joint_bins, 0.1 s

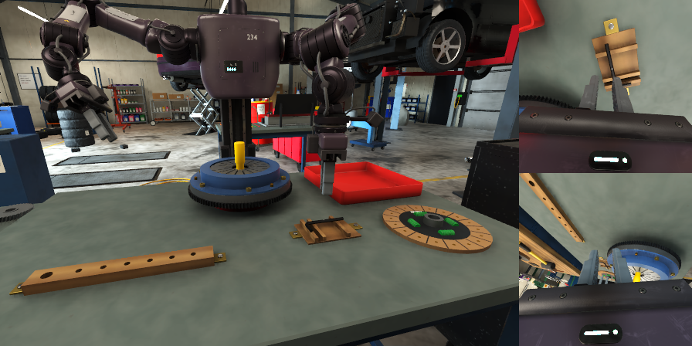R joints 27 116 -53 120 -24 28 35, 409 -382 1050, 40 47 -79, -91 23 -33, 20. L joints 93 7 -117 53 -69 18 30, 607 93 943, 0 0 -100, 95 -32 0, 19. Torso joints 806. Base. Camera 1073 -163 1135, -93 21 -29, 23 97 -1

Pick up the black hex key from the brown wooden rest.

127 127 125 126 133 130 120 46 124 126 130 119 127 127 140 45 128 128 128 128
